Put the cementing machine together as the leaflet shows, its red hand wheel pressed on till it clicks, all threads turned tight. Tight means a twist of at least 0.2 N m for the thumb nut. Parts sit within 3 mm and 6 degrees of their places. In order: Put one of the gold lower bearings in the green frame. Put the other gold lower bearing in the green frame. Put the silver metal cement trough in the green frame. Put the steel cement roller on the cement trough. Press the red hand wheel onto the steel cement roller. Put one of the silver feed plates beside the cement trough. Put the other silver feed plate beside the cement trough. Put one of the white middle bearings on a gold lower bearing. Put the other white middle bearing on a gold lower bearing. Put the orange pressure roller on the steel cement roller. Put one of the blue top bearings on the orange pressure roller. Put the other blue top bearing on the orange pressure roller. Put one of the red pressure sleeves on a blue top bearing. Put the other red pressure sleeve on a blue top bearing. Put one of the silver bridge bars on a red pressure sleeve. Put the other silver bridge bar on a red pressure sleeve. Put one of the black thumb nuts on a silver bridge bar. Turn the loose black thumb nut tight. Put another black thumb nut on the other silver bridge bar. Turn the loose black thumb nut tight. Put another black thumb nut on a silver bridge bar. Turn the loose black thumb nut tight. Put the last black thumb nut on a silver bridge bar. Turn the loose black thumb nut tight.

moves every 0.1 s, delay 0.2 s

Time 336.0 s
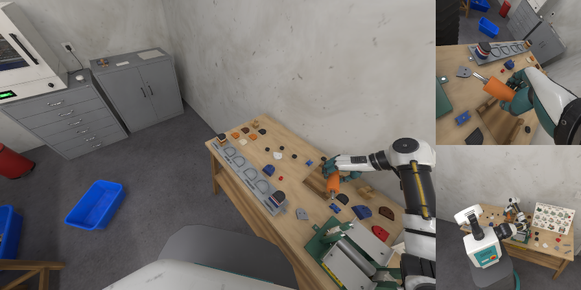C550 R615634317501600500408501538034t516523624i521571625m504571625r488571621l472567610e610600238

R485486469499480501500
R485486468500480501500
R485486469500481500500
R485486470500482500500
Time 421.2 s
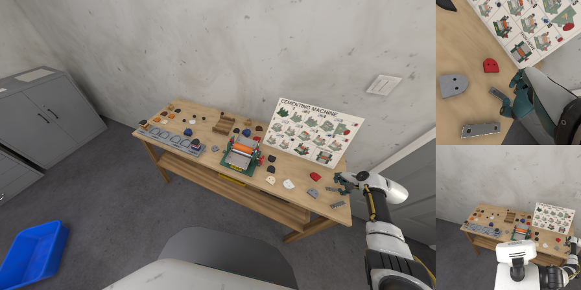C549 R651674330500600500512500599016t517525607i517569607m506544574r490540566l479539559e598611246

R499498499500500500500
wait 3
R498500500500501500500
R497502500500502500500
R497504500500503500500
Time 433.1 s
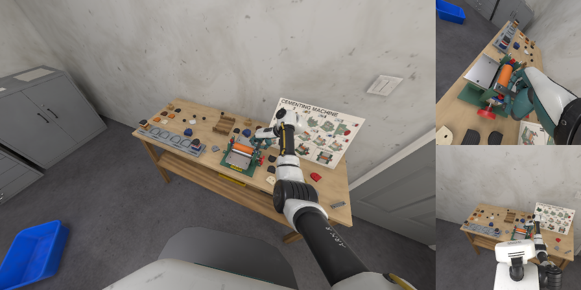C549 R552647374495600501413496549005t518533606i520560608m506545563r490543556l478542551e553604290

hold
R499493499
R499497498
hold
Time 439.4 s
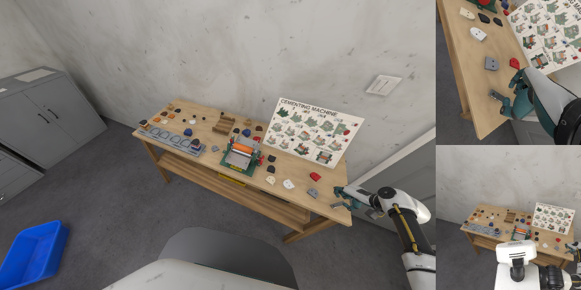C549 R645674312500600500474500597014t517526606i518567608m506544574r490540566l479539559e606606227

hold
hold
R498499500t500499500i500501500
R498502500
R497504500
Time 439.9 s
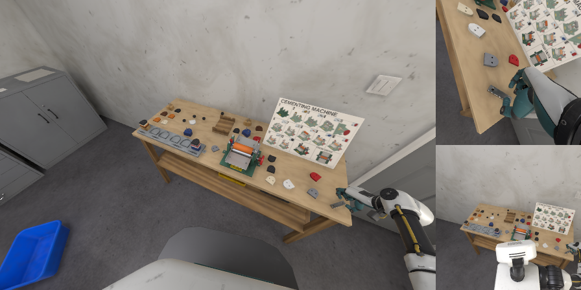C549 R646674311501600500475500597014t517526606i518567608m506544574r490540566l479539559e606606227

R497505500
R498504500
R498504500
R498505500500500501500
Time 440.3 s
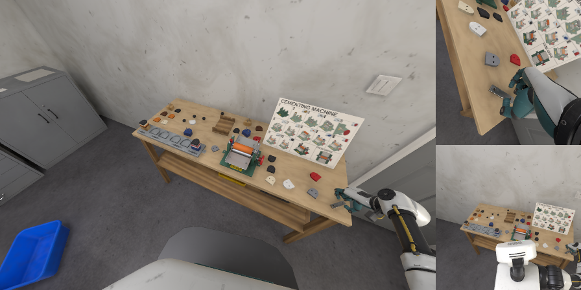C549 R645677311501600500475500597015t517526606i518568608m506544574r490540566l479539559e605607228

R498505500
R498505499
R498504499
R499504500
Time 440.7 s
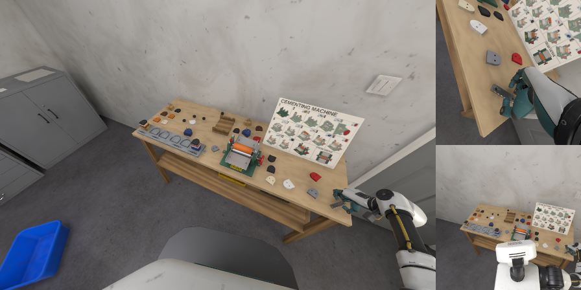C549 R645679311499600500475500597015t517526606i518568608m506544574r490540566l479539559e604608230

R499504500
R499505500
R498505500
R499505500
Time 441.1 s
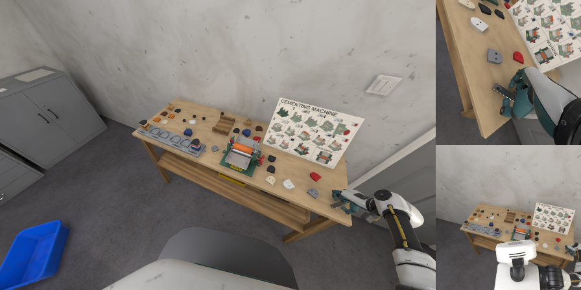C549 R645682311499600500475500597015t517526606i518568608m506544574r490540566l479539559e604609231

R499504500
R499502499
R499498499i499501501
hold
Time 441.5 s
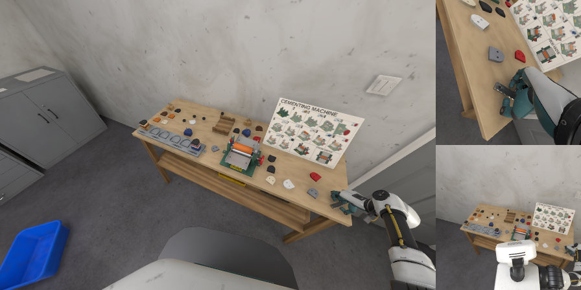C549 R645683312500600500475500597015t517526606i518568607m506544574r490540566l479539559e603610233

hold
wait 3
Rt500505500i500496501
hold
Ri500495500
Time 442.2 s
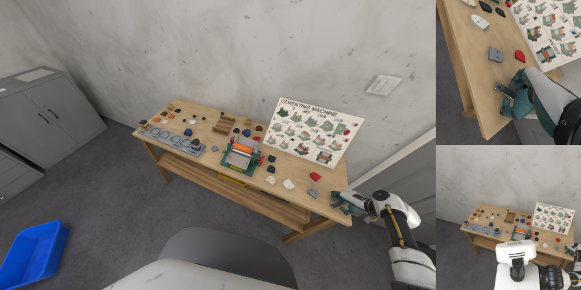C549 R645683311499600500475500597015t517526606i517568608m506544574r490540566l479539559e603609232

Ri500495500
Rt500501500i500495500
Rt500502500i500495500
Rt500499500i500499500
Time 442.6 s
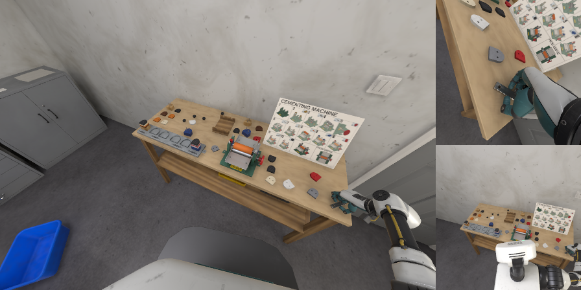C549 R645683311500600500475500597008t517530606i518563608m506544574r490540566l479539559e603609232

Rt501502498i501497498m500500499r500500499l500500499
Rt501506496i501493496m500500497r500500497l501500497
Rt501510496i502490495
Rm500500497r500500497
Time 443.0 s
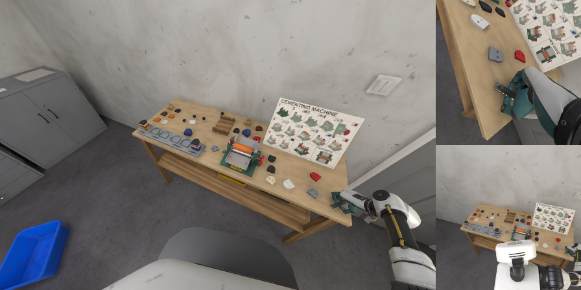C549 R645683311499600500475500597006t518531606i518561607m506544573r490540565l479539558e603609232

R499499499t500510496i502489495m500500497r500500497l501501497
Rm500500497
Rm500500497r500500497
Rm500500497r500500497l500500498
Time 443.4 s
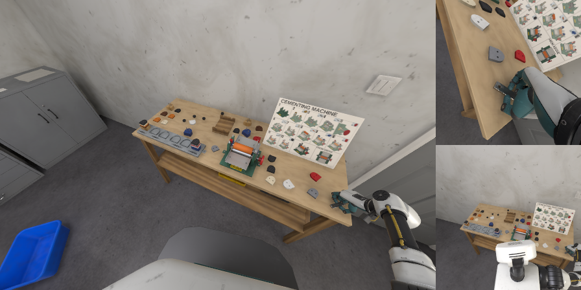C549 R645683311500600500475500597005t518532606i518561608m506544569r490540561l479540555e603609232

hold
Rm500500497r500501497l500500498
hold
hold
R499496500m500501498r499501499l500501499
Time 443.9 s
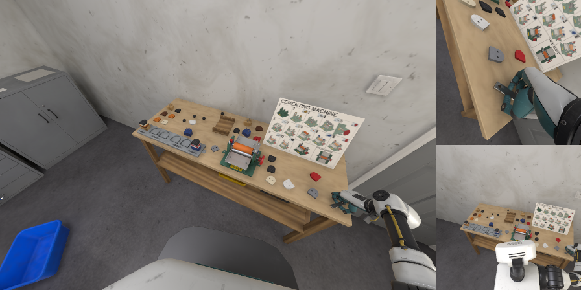C549 R645683311500600500475500597005t518532606i518561608m506544564r491541557l479540552e603609232

R498491500
R498484500
R498478500r500502499l500501500
R496468500
R491459502501498500500
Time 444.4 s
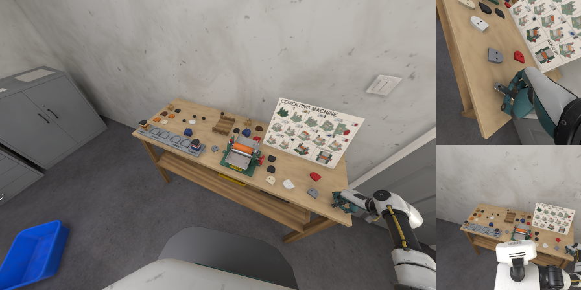C549 R645680311500600500475500597006t518532606i518561608m506545563r490542556l479541551e604608229

R480454505500492500500
R470453507500486500500
R462453510500483500500
R460454511500483500500
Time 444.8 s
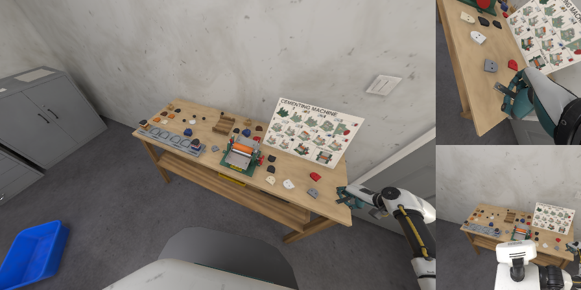C549 R640665313500600500469500595006t518532606i518561608m506545563r490543556l478542551e610601223

R459455511500483500500
R459454511500482500500
R459454511500482500500
R462457510500484500500
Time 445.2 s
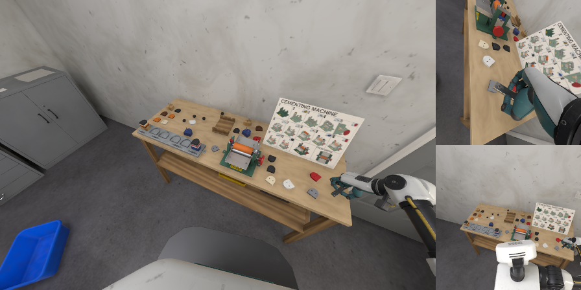C549 R625648317501600500448500585006t518532606i518561608m506545563r490543556l478542551e613597223

R474471507500490501500
R488486503499495501500
hold
hold
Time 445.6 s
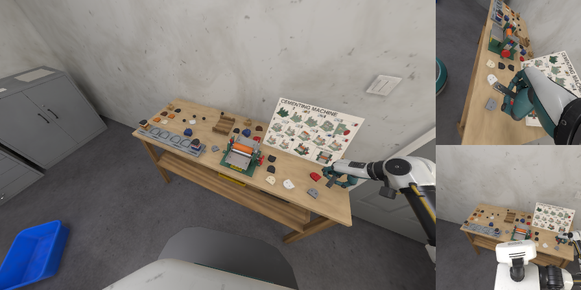C549 R614635320501600501434500575006t518532606i518561608m506545563r490543556l478542551e613597227

hold
hold
hold
B503505503
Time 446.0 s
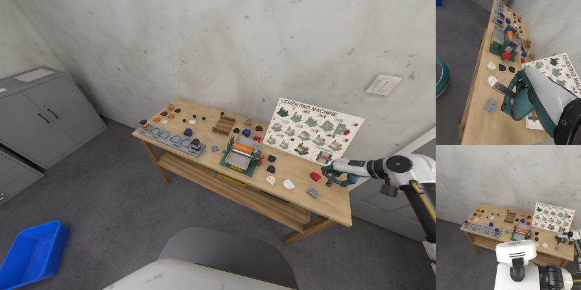C549 R613635320500600500433500574006t518532606i518561608m506545563r490543556l478542551e613597228

B509514509
B515525515
B521535520
B526544525
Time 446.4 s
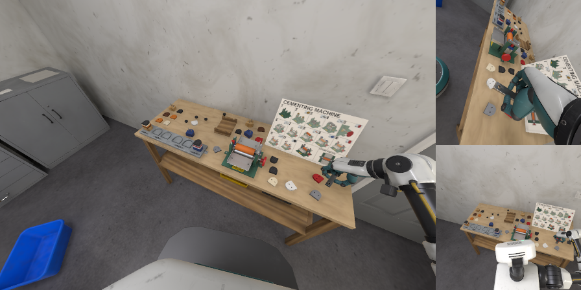C549 R612635321500600500433500574006t518532606i518561608m506545563r490543556l478542551e611598230

B530550530
B532555533
B533558535
B533558535
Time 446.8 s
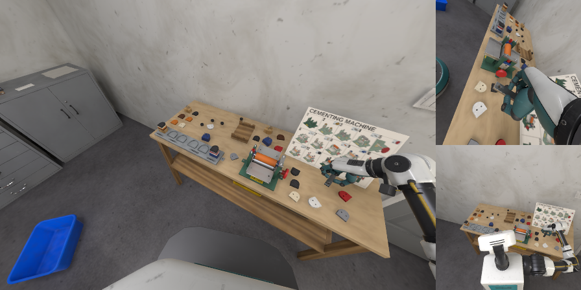C549 R613635320500600500433500574006t518532606i518561608m506545563r490543556l478542551e612598228

B532556533
B531553531
B528547528
B524541525
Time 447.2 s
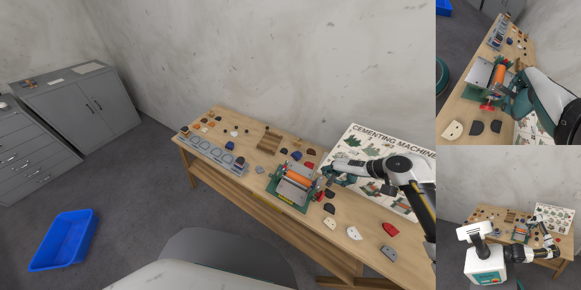C549 R614635320500600500433501574006t518532606i518561608m506545563r490543556l478542551e613597227

B519532519
B513522513
R500498497501500500500 B507511507
R501498497i502488493
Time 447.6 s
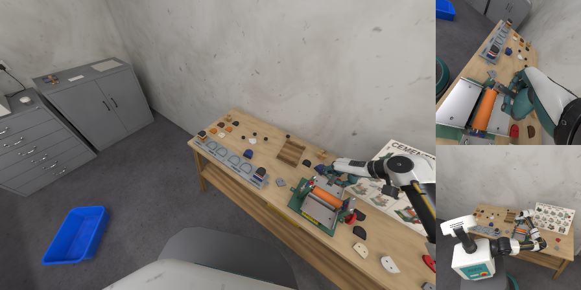C549 R615635319501600499433501574006t518532606i518561608m506545563r490543556l478542551e615597225

hold
hold
hold
hold
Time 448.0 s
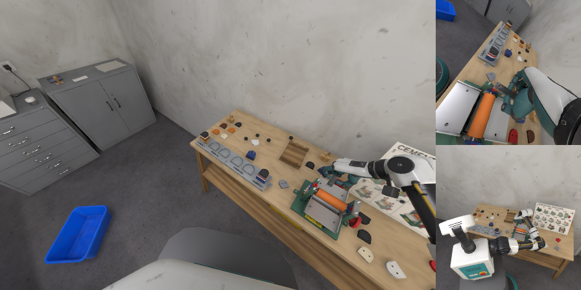C549 R614635320500600500433500574006t518532606i518561608m506545563r490543556l478542551e613597228

hold
hold
hold
R497498500500499500500
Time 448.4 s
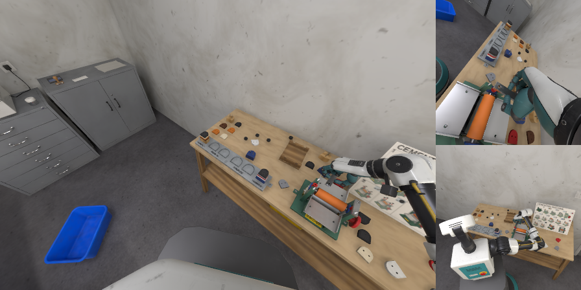C549 R613635320500600500433500574006t518532606i518561608m506545563r490543556l478542551e613597227

R486497504500494500500
R474498509500489500500
R477509509500490500500
R488520505
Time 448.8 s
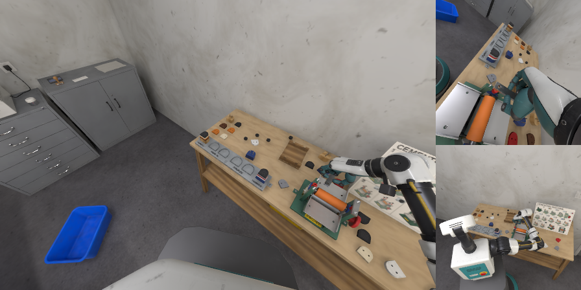C549 R609634322500600500428500569006t518532606i518561608m506545563r490543556l478542551e610601231

R497524500
R499518498
R499510499
R499503500
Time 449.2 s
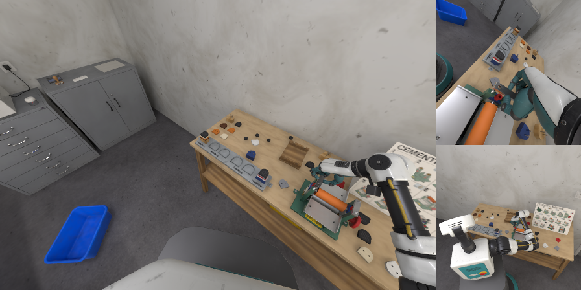C549 R606643322500600500425500566006t518532606i518561608m506545563r490543556l478542551e605607233

hold
hold
hold
hold
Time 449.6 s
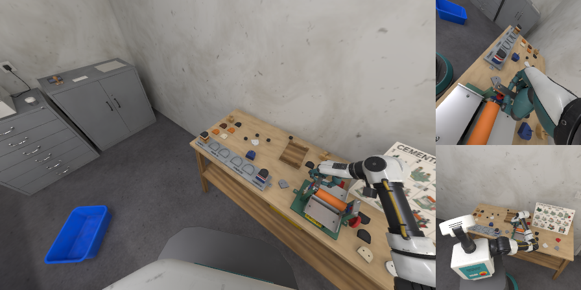C549 R606644323500600500425500566006t518532606i518561608m506545563r490543556l478542551e604608234

hold
R499499500499500500500
R500500501498499501500
R500502501498499502500
R500504501
R499504500
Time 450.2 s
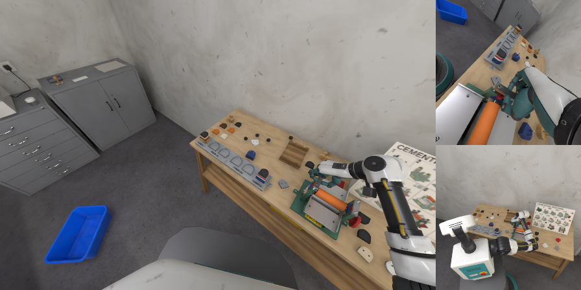C549 R607644323499600499425500566006t518532606i518561608m506545563r490543556l478542551e603609236

R499504500
R499503499
R499504499
R499504500
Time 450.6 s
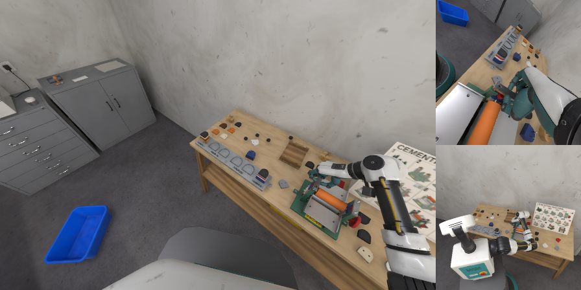C549 R607647323498600498425500566006t518532606i518561608m506545563r490543556l478542551e603609236

R499504500
R499503500
R499503499
R499504499
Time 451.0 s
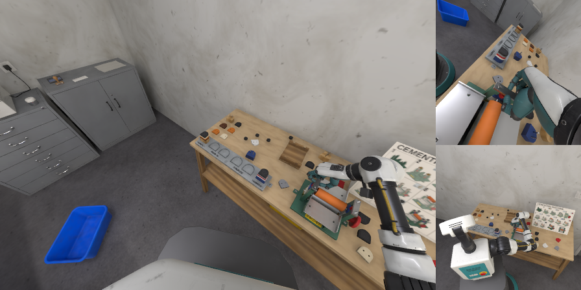C549 R607649323498600498425500566006t518532606i518561608m506545563r490543556l478542551e602610236

R499504500
R498503500
R499498500
hold
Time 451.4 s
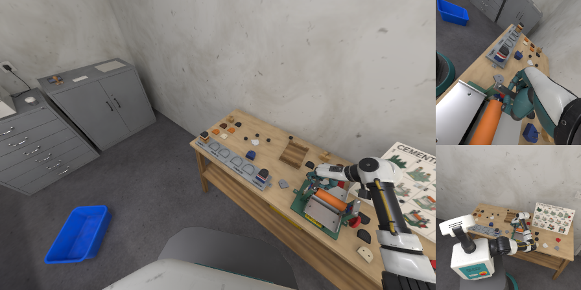C549 R607650323498600498425500566006t518532606i518561608m506545563r490543556l478542551e601611236

R499498500
hold
hold
hold
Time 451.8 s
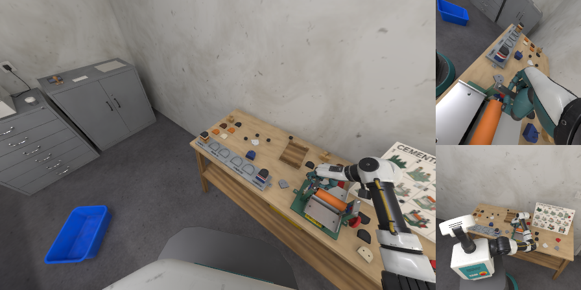C549 R607650323498600498425500566006t518532606i518561608m506545563r490543556l478542551e601611236

Rt499507497i502491495
Rt500502499i501497499
Rt500499500i500501500
Rt500496500i499503500
Rt500494500i499505500
Rt500493501i499507499m500499505r500498504l500499501
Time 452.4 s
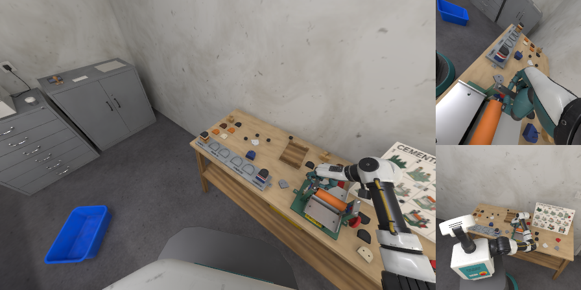C549 R607650323498600498425500566008t518531607i518562608m506545563r490543556l478542551e601611236

Rt500497500i500505500m500498507r500499503l501498505
Ri500502500m500499509r500498507l500499504
R498497500t500502499m500500506r500500504l500499503
R498491500m500501504r500500504l500500502
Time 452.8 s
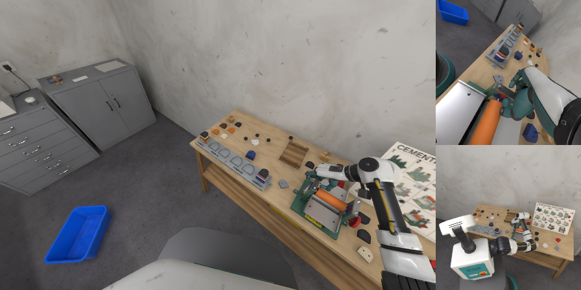C549 R607650323498600498425500566016t518525607i517568608m506543569r490542560l479540555e601611236

R499482500m500500502r500500502
R499473499r500500502l500500502
R499465499m500500501r500500502
R499457500r500500502l500500502
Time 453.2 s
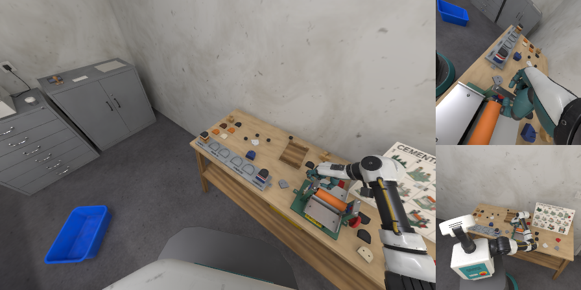C549 R607645323498600498425500566014t518527606i517568608m506543574r490541564l478540557e603609236

R499453500r500499501
R499466500r500499501l501500501
hold
hold
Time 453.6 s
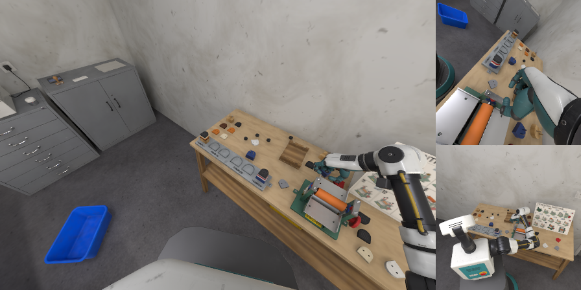C549 R607630323499600498425500566014t518527606i517568608m506544574r490541566l478540559e609602236

Rl500499501
hold
R498498499t500499502i500501502m500500501
Rt500493509i499509511m499501512
Rt500480517i501523517m498514535
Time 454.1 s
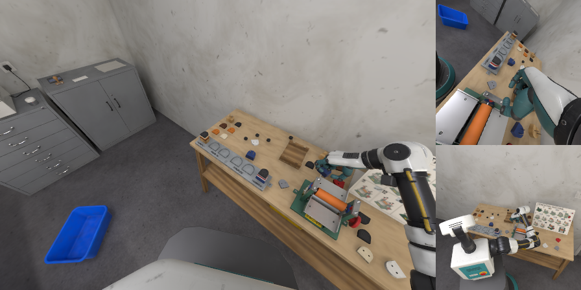C549 R607629323498600498425500566014t518527606i517568608m506544574r490540566l478539560e609602236

Rt499470516i503532514m499537547
Rt501469508i506527505m501558538
Rt499481501i506514499m502550517
Rt498490498i504505499
